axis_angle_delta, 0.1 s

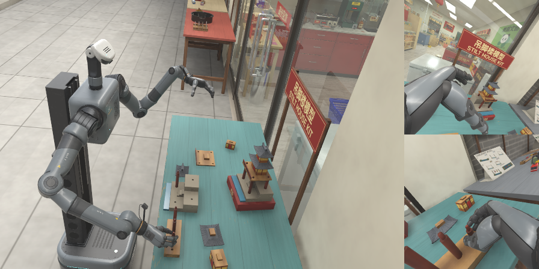R 510 -440 58, 67 52 -53, 61 -79 0, 21, tips 17 27 123, 25 65 125, 6 65 124, -13 40 66. L 566 297 419, 26 -88 -41, -97 -22 -13, 96, tips 17 13 122, 29 -106 123, 6 -107 125, -18 -107 121. Base. Camera 561 -1429 1273, 2 84 -55, 99 5 11

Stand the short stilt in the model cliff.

right position: 0.0 0.0 -0.5; rotation: -0.18 0.76 -0.62 0.1; gripper: 1.4; thumb: 0.0 0.3 0.0; index: 0.0 -0.5 0.0; middle: 0.0 -0.5 0.0; ring: 0.0 0.0 0.0
left position: 0.0 0.0 0.0; rotation: -0.86 -0.43 -0.26 0.1
base: 0.0 0.0 0.0
